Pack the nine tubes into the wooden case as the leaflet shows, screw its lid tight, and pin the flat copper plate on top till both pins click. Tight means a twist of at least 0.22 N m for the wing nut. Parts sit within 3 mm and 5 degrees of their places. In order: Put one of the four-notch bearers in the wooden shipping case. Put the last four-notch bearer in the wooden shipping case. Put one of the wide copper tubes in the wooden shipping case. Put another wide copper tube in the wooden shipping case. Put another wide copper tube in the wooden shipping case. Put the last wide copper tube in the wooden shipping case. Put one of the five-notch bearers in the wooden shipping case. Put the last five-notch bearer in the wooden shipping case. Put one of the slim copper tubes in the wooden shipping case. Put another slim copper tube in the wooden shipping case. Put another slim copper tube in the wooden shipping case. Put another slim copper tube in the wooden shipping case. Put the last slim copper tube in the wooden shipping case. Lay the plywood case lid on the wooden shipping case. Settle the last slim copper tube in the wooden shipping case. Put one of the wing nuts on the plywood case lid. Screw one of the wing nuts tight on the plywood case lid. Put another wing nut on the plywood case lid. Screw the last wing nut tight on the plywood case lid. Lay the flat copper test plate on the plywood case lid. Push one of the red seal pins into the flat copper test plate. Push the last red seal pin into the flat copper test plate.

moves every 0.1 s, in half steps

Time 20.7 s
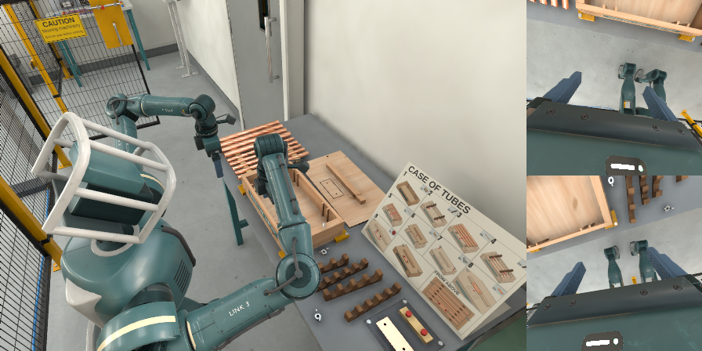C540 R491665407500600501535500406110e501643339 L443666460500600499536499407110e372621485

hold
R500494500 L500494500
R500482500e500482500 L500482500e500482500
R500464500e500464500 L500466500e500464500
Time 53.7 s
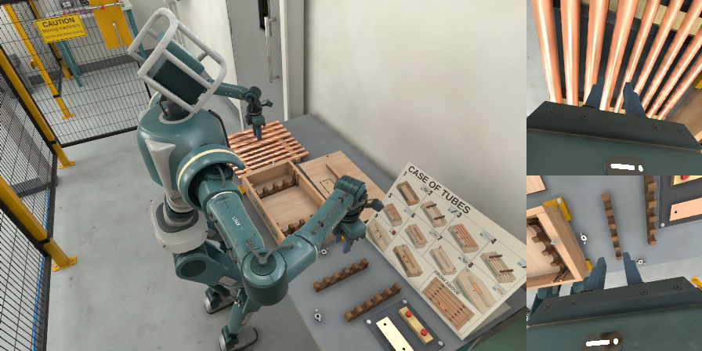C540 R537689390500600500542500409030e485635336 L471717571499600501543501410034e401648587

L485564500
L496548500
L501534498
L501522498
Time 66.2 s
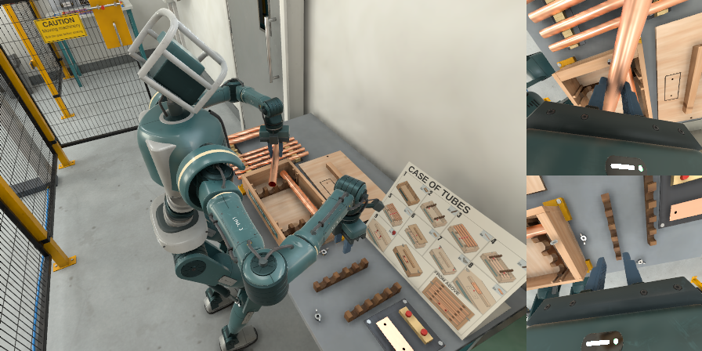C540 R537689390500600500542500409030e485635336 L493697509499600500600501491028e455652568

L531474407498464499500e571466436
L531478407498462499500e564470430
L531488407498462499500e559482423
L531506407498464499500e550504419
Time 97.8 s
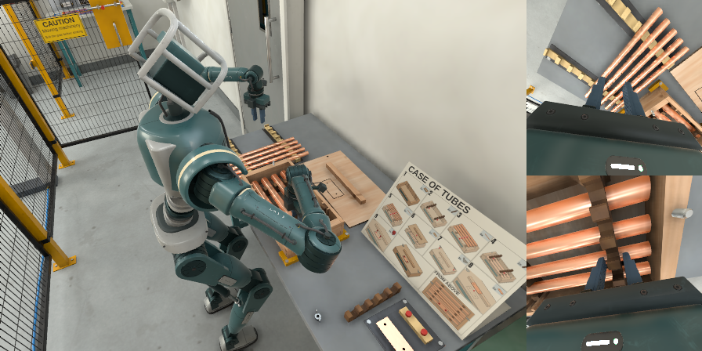C540 R510718439501600501541500409030e515656365 L476690564500600500580500440033e406641588

R509430489
R518416475500500500504
R536430450500498500500
R550454428
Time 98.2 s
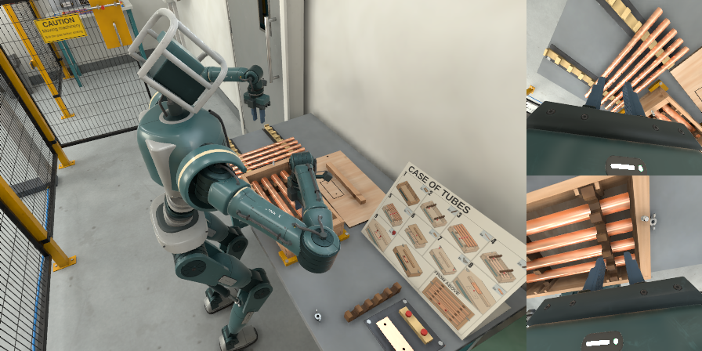C540 R514701434501600501542501409034e513648358 L476690564500600500580500440033e406641588

R561482414
R565504411
R565518411497498501500
R562526412
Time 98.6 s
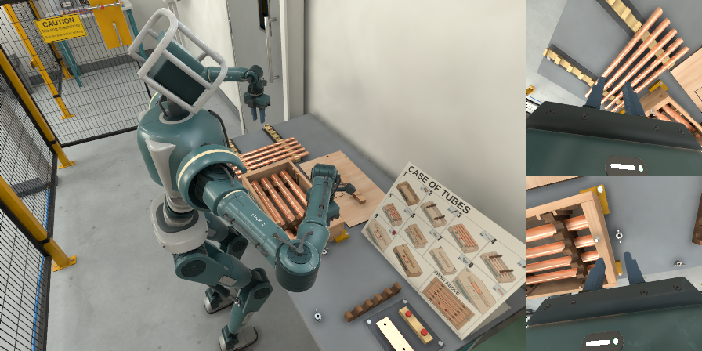C540 R528700415500600501542501409034e500642345 L476690564500600500580500440033e406641588

R562528412500498500500
R562528412500498500500
R562528412
R562528412498498499500
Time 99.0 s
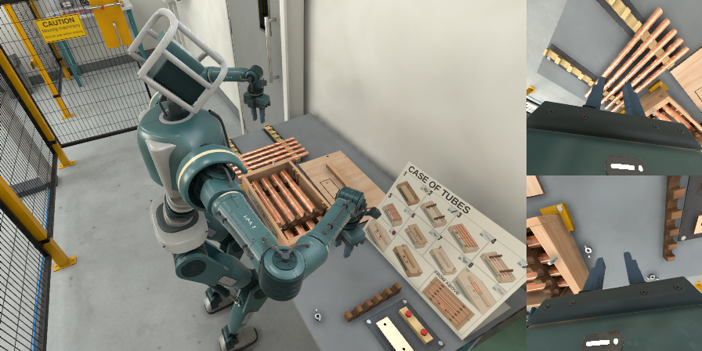C540 R542706395500600501544501410034e493639340 L476690564500600500580500440033e406641588

R565528411
R562528412
R559528417498498499500
R553528427
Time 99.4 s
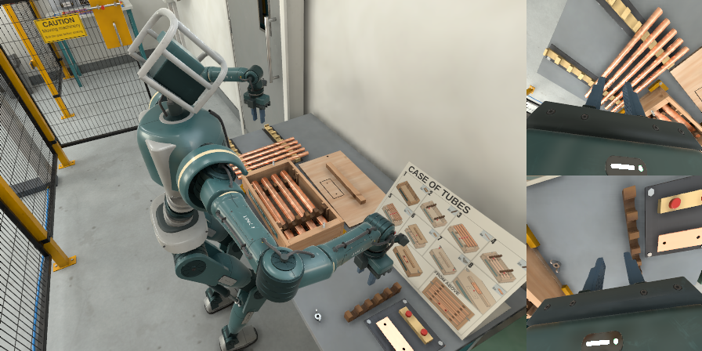C540 R555712376500600500545500411034e492640340 L476690564500600500580500440033e406641588

R538528449
R520526474
R508516493
hold
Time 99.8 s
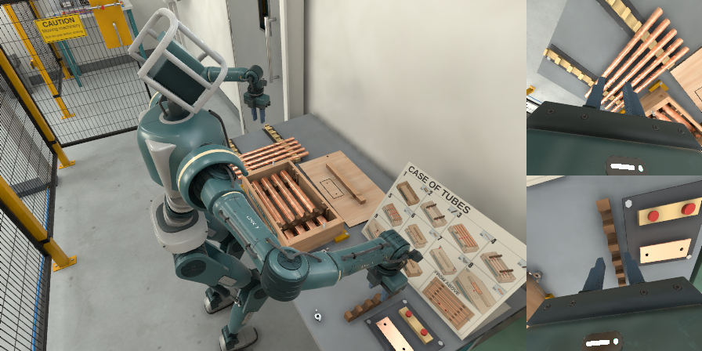C540 R561717369500600500545500411034e494642341 L476690564500600500580500440033e406641588

R500500500
hold
hold
hold
R492514494
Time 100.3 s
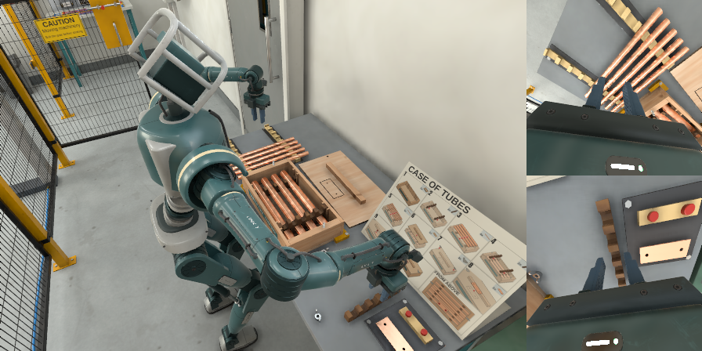C540 R561718369500600500545500411034e494642341 L476690564500600500580500440033e406641588

R482530487500502500500
R474542486
R473544488
R480538491
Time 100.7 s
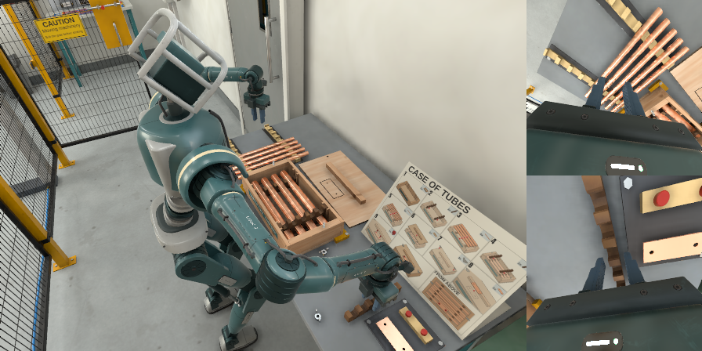C540 R555727366500600499544499410034e492641340 L476690564500600500580500440033e406641588

R491526496
R498512499
hold
R500500500
R500500500502500501475
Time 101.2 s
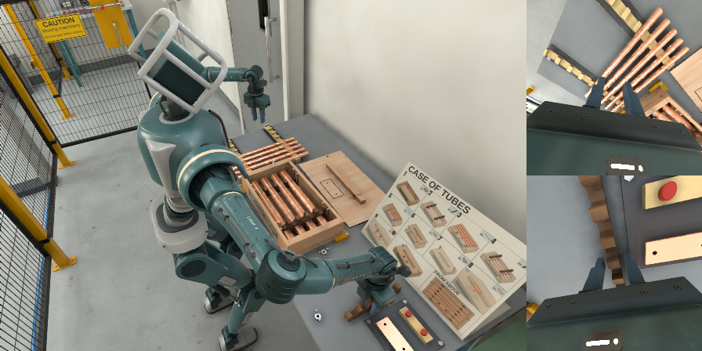C540 R555729365500600500544499410034e492642340 L476690564500600500580500440033e406641588

hold
R500500500500500500500
hold
hold
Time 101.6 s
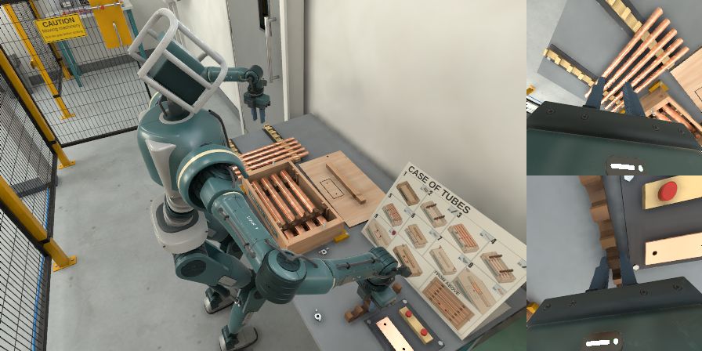C540 R555729365500600500544500410019e492642340 L476690564500600500580500440033e406641588

hold
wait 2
R500480500
R499456502
R499428508
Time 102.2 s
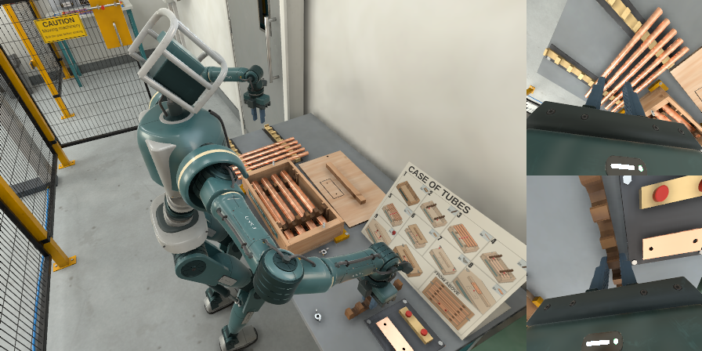C540 R555723366500600500544500410019e491640339 L476690564500600500580500440033e406641588

R494410517
R484408535
R473416554
R463436571
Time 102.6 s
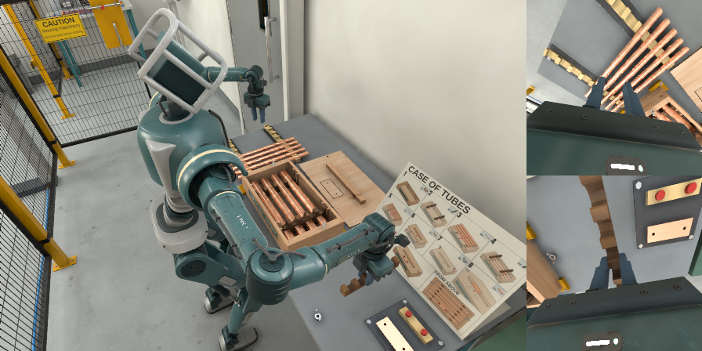C540 R550704375501600500544500410019e487636337 L476690564500600500580500440033e406641588

R455456585500502500500
R451476594
R449490598
R449498598
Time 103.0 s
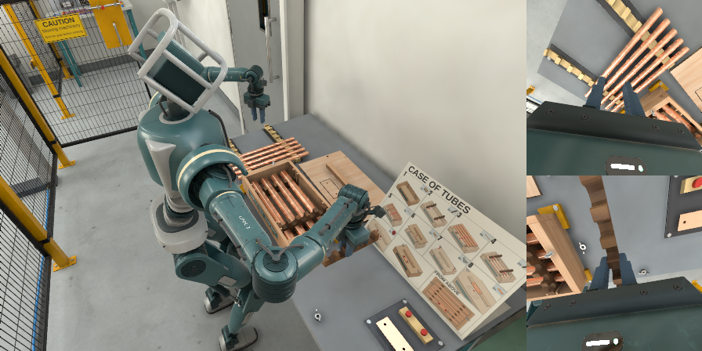C540 R539699395501600500543499410019e490637338 L476690564500600500580500440033e406641588

R450500596e542518523
R449502598e551518532
R449502598
R450502596502502501500
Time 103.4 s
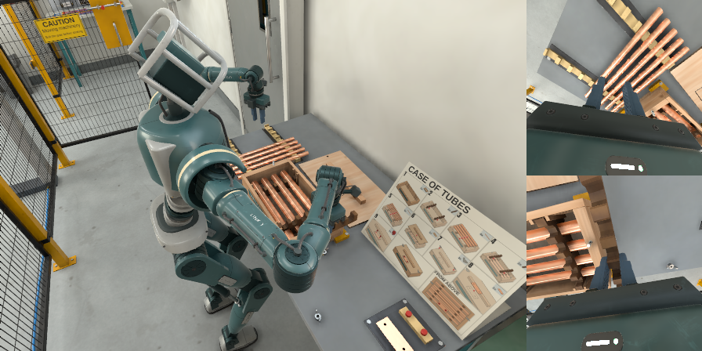C540 R530700414501600500543499410019e500642345 L476690564500600500580500440033e406641588

R450502596
R447502597
R447502597e565528580
R450502596e563526590
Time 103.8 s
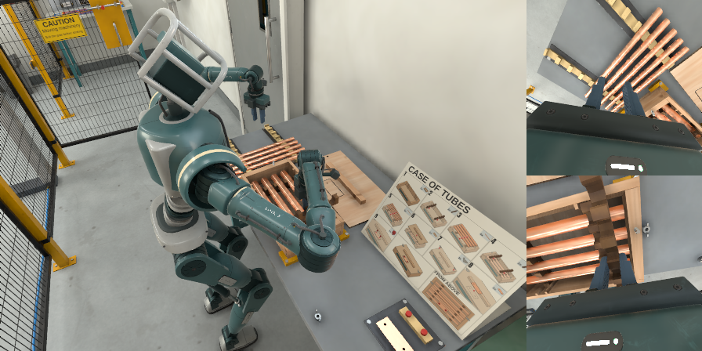C540 R517700437500600500543500410019e514649360 L476690564500600500580500440033e406641588

R450502596501500498500e558526601
R447502597
R447502597
R445502596502502501500
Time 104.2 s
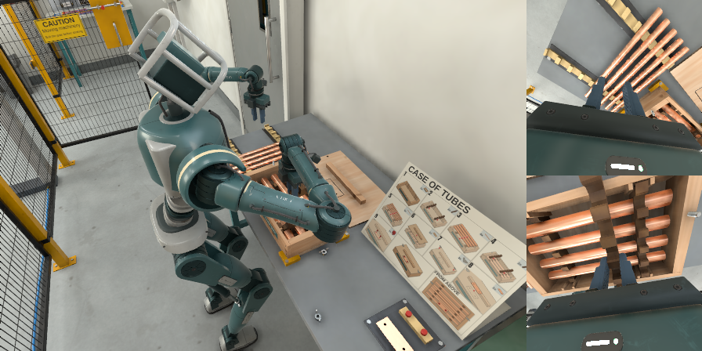C540 R507701456501600500543500410019e525654384 L476689564500600500580500440033e406641588

R446502594
R446504594
R446504594
R450504591
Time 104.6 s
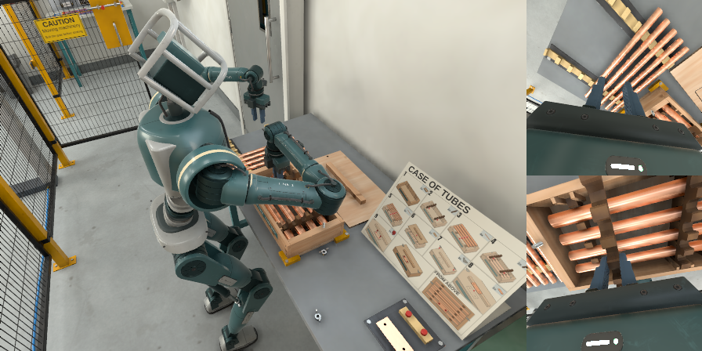C540 R494702479501600500542500409019e527659410 L476690564500600500580500440033e406641588

R455506581e486506595
R468514556e487502562
R484518530 L500500500
R495512511
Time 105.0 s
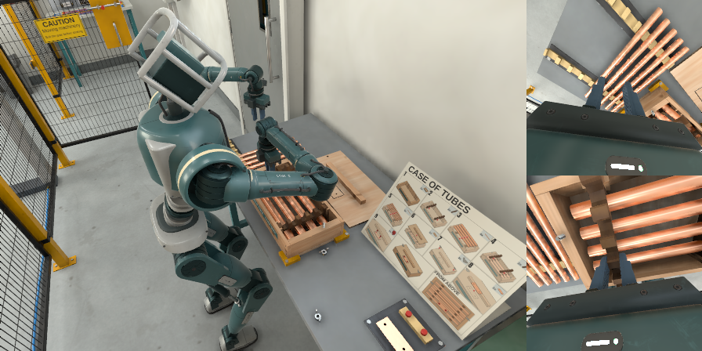C540 R488705490501600500542500409019e524660425 L476690564500600500580500440033e406641588

R499504502
R501500498500502500500
hold
hold
R500500500
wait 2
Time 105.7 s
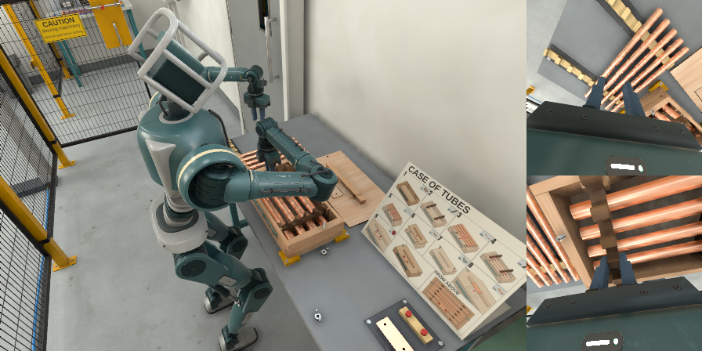C540 R488705490501600501541500409019e524660425 L476690564500600500580500440033e406641588

R497506501498500504500
R495514502496500509500
R496518500
R498516499
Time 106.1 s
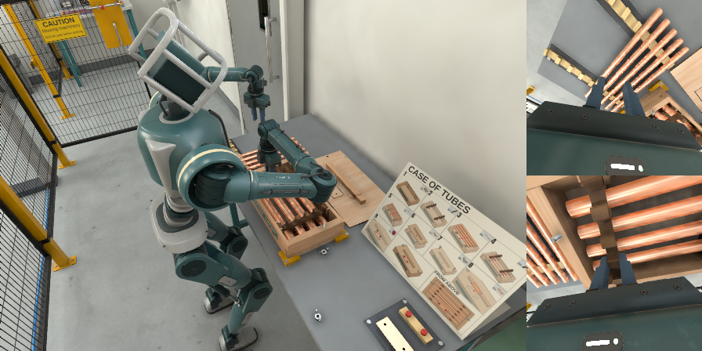C540 R487707490497600499541500409019e524662425 L476690564500600500580500440033e406641588

R504510502500500500500
R505506502
R504508502502500496500
R500512500503500493500
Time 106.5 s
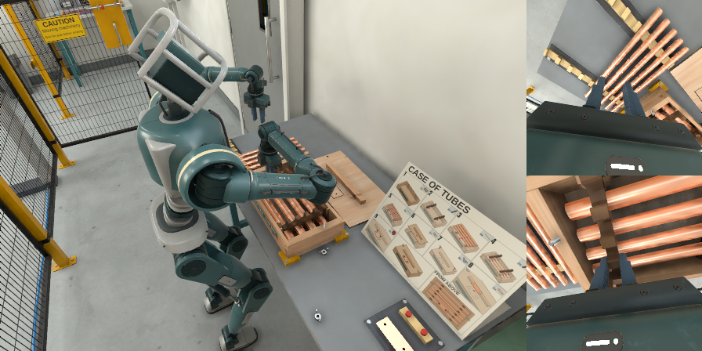C540 R488710490498600499541500409019e523663424 L476690564500600500580500440033e406641588

R500514500503500493500
R500516500
hold
hold
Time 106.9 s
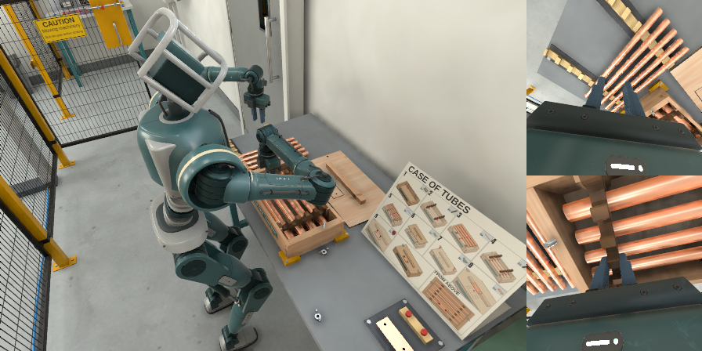C540 R488712490501600500541500409019e523664424 L476690564500600500580500440033e406641588

hold
R498510499
R498522499
R498522499
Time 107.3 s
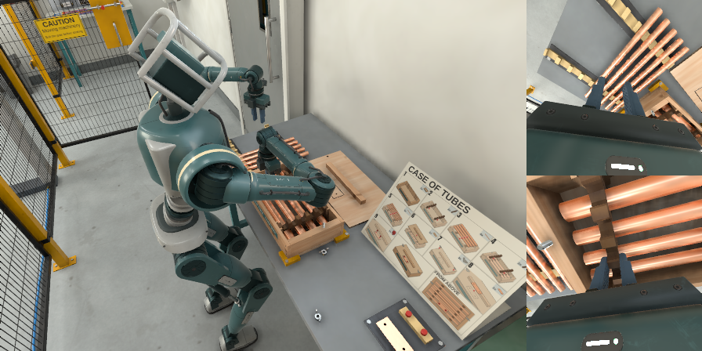C540 R488715490501600500541500409019e523665424 L476690564500600500580500440033e406641588

R500516500500500500511
R500510500
hold
hold
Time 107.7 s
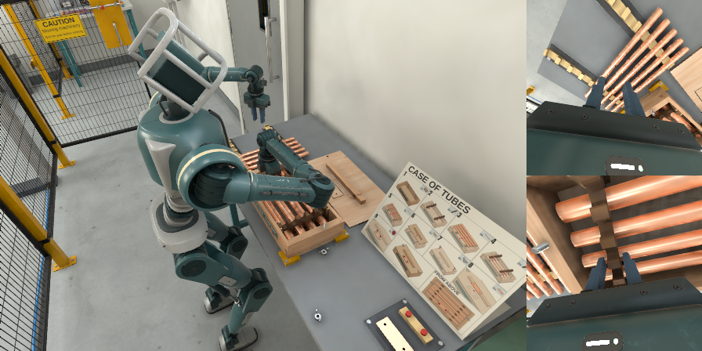C540 R488717490501600500541500409030e522666424 L476690564500600500580500440033e406641588

R500496500 L502502501500502500492
R500478500 L506510501500510500500
R503458497500498500500 L512518499500518500500
R522442481500492500500 L516526498500526500500
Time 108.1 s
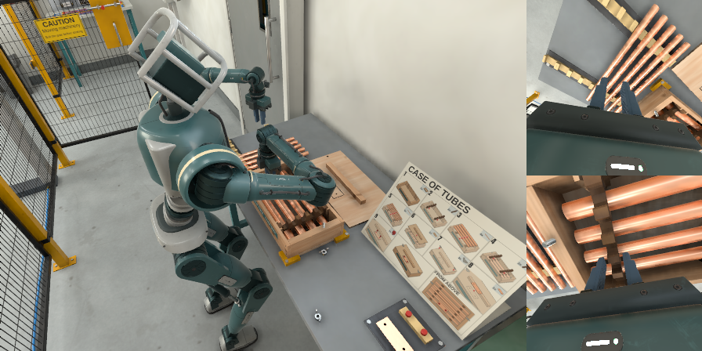C540 R488711489501600501542500409030e523664424 L478692564500600500574500433025e407641588

R544434465500484500500 L519532497500532500500
R563444447500476500500 L521532496500532500500
R575460435500470500500 L521532498500532500500
R582474430500468500500 L521536498500534500500
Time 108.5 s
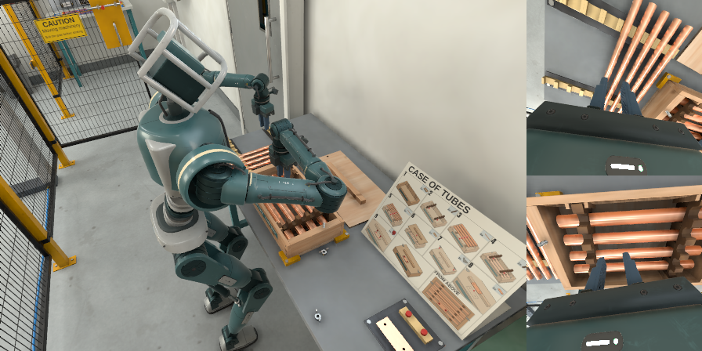C540 R500700479501600501556501417030e528656410 L481699564500600500558500418025e411644587

R583482428498468499500 L521536498500530500500
R583486428498466499500 L514532498500520500500
R585488429499466502500 L506528501500510500500
R584488431499466502500e486472419 L502516501500504500500
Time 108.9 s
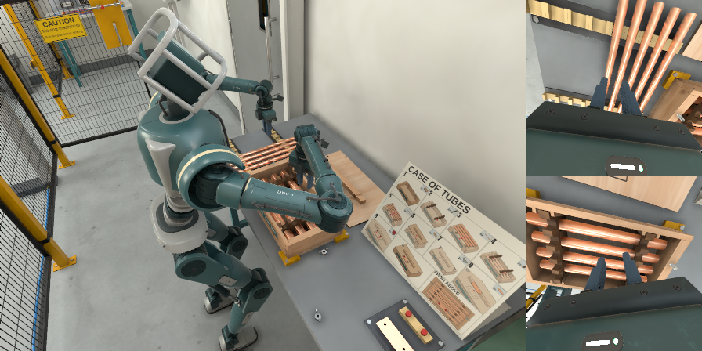C540 R521696461500600501577501436030e527652389 L484706564500600500544500410025e414647587

R585488429498466499500
R583488428498466499500
R586488427500466500500
R585488429500468500500
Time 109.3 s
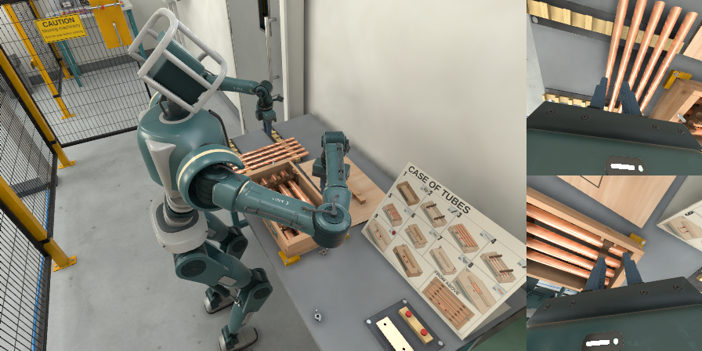C540 R540694446499600501590501457030e523647374 L484706564500600500543500410025e414647587

R585488429500468500500
R585488429498466499500
R583488428499466497500
R579488433501468498500
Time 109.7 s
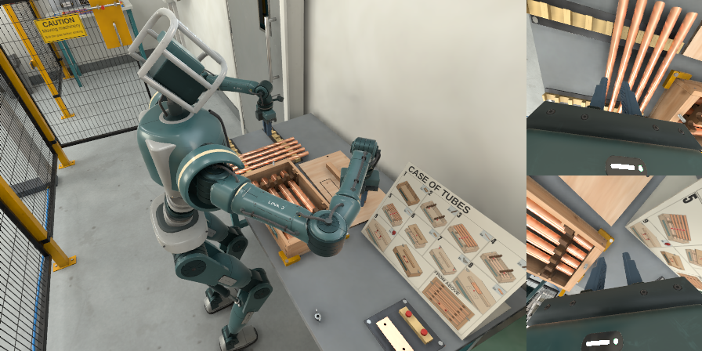C540 R558691430500600500598500480030e519644367 L484706564500600500543500410025e414647587

R571490440500472500500
R554492454498478499500
R535494472498484499500
R517496486
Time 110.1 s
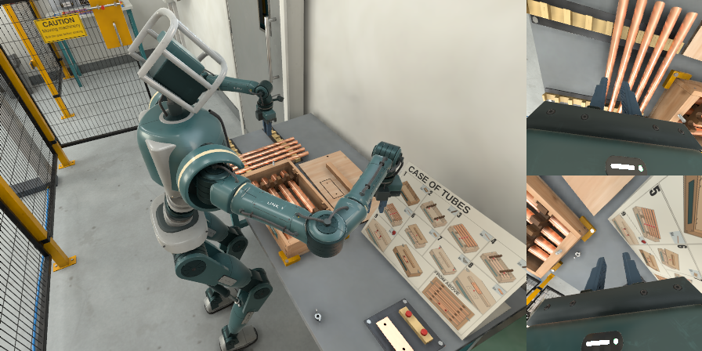C540 R568689421499600500600501495030e519643366 L484706564500600500543500410025e414647587

hold
hold
hold
L488516497
L474536495
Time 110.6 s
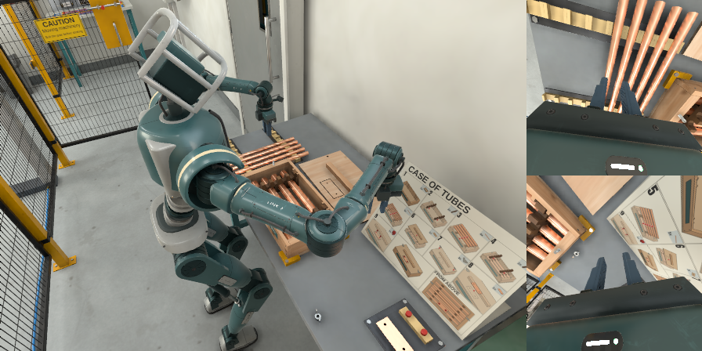C540 R568689421500600500600500495030e519643366 L483708564500600500543500410025e413647587

L460560495498500499500
L456576495
L469580495
L488570497
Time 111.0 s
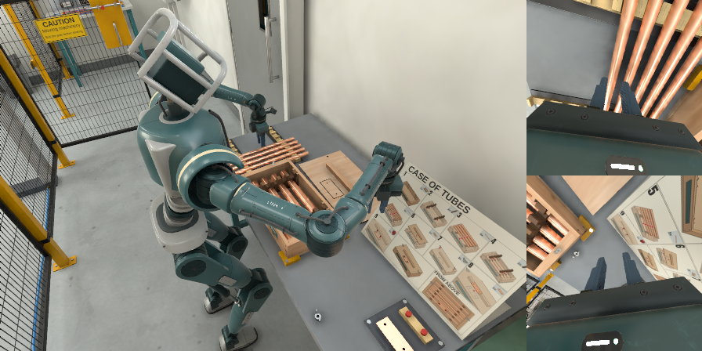C540 R568689421500600500600500495030e519643366 L475723563500600500543500410025e407651587

L496550498
L498532499
L501516498
hold
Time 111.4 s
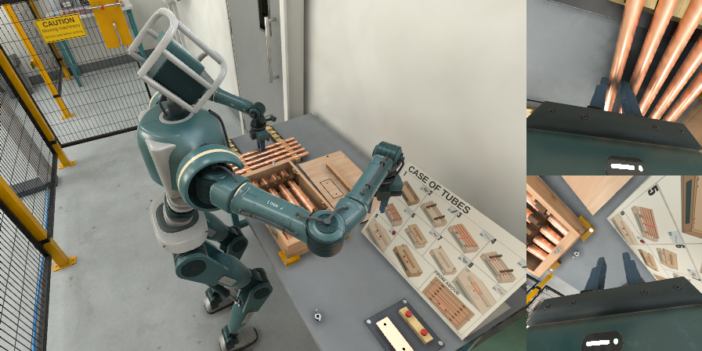C540 R568689421500600500600500495030e519643366 L475730563500600500544500410025e408654586

hold
L501500498498500499485
hold
hold
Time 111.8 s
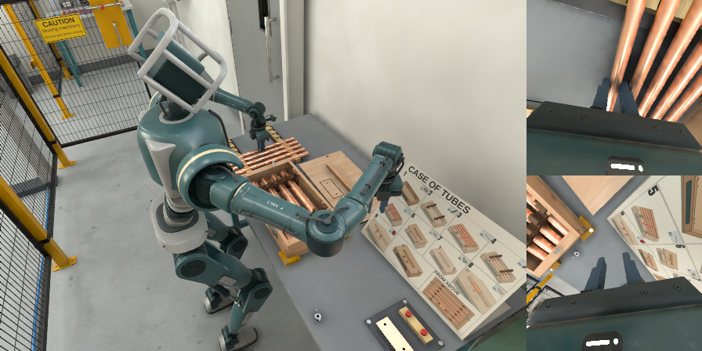C540 R568689421500600500600500495030e519643366 L474730563500600500544500410019e408654586

L502500495500500500500
L502496495
L502480495
L502456495
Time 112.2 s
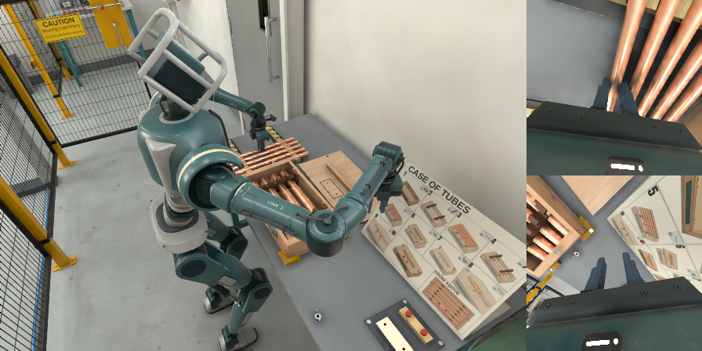C540 R568689421500600500600500495030e519643366 L475729563500600500544500410018e408653586

L503428493500496500500
L505410489500492500500
L512408473500484500500e518470504
Re499492497 L523416453500476500500
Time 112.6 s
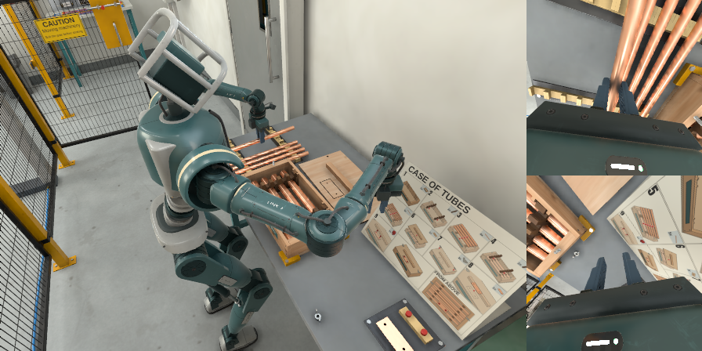C540 R568689421500600500600500495030e519643366 L476712559500600499550499413018e408648587

L530438439502470501500
L533462432502466501500
L534480430500462500500
L535492428499462497500
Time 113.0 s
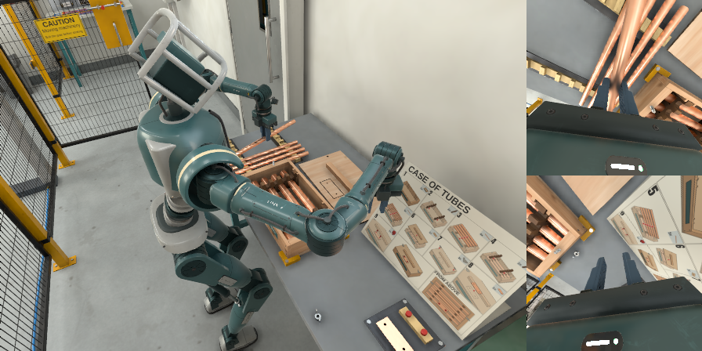C540 R568689421500600500600500495030e519642366 L484702545499600500570500428018e422647585

L535500428501464498500
L535504428500464500500
L535506428498462499500
L533506427498462499500
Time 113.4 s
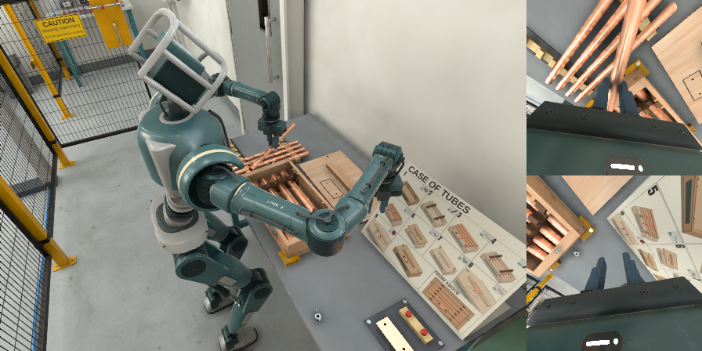C540 R568689421500600500600500495030e519642366 L492703530499600500587501451018e438651579

L533506427501464498500
L535506428501464498500
L535506428498464499500
L535506428498464499500
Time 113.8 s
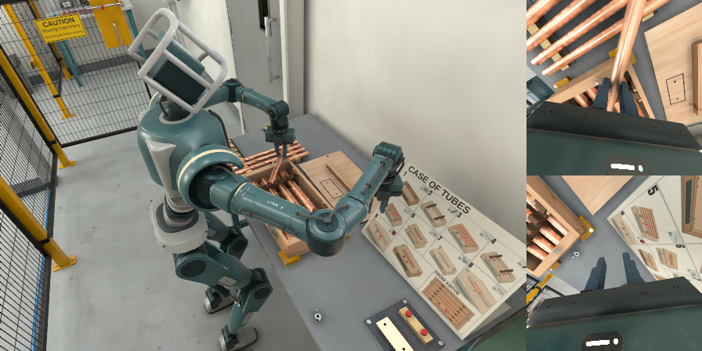C540 R568689421500600500600500495030e519642366 L499705514498600500597502477018e452654570

L535506428498464499500
L533506427500464500500
L533506427501462498500
L535506428499462497500
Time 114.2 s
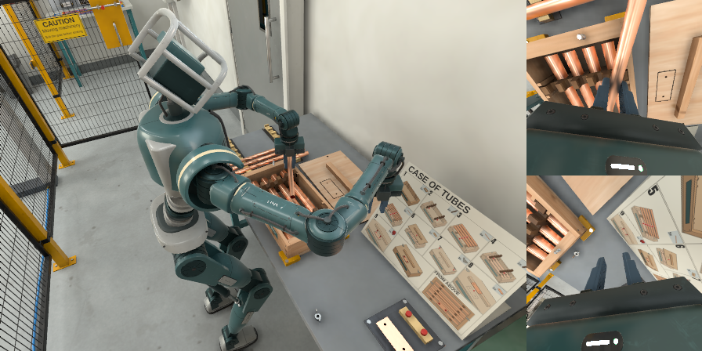C540 R568689421500600500600500495030e519642366 L507706498498600500600502505018e464657557

L535508428498464499500
L533508427498464499500
L532508429498464499500
L530508434498468499500
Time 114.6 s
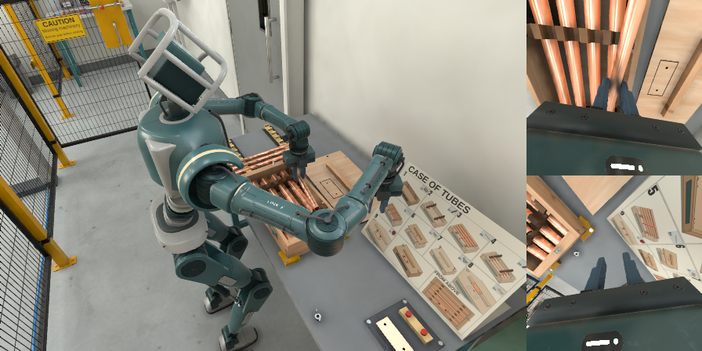C540 R568689421500600500600500495030e519642366 L515708482497600499595503532018e472658542

L523510453500478500500
L514512473501486498500
L506508487
hold
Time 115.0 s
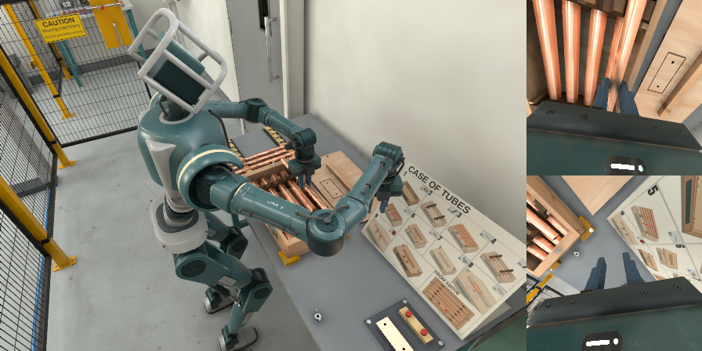C540 R568689421500600500600500495030e519642366 L518711475498600499590502544018e475659535

hold
hold
hold
L501512498498500499500
L502524496
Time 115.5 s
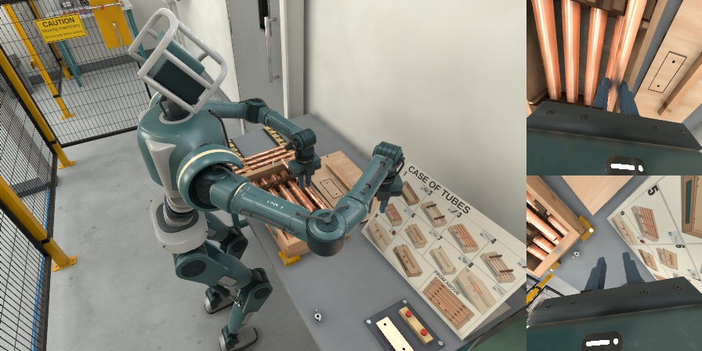C540 R568689421500600500600500495030e519642366 L518712475498600498590502543018e475660535

L503530499
L503526499
L500522500
L500518500500500500510
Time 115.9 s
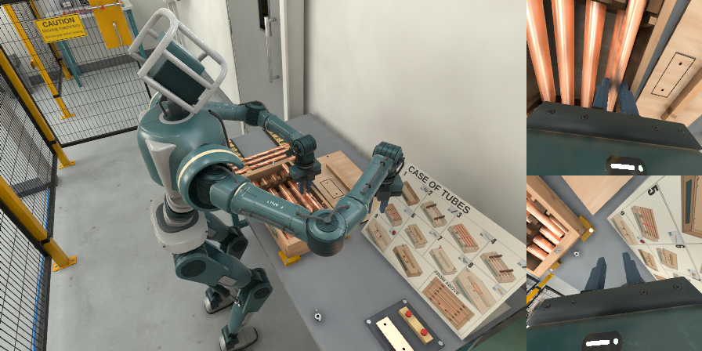C540 R568689421500600500600500495030e519642366 L518718475498600498590502543018e474662534

L500510500500500500505
hold
hold
L500496500
